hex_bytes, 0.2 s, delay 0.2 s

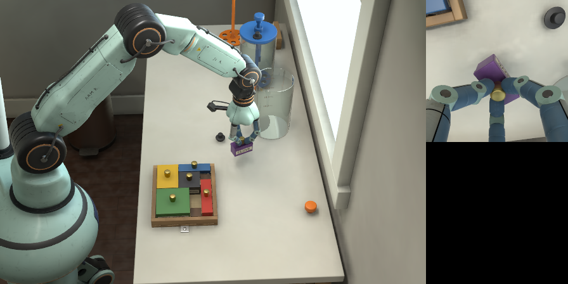R 81 1255 1328, 0 100 0, 62 0 78, 11, tips 0 -12 146, 12 7 146, -12 7 146. Base. Camera 1350, 0 69 72, 100 0 0

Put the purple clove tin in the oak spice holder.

82C6C979E8027FD65DDEA8008377CD7B77D77A88407DB7B1800800800
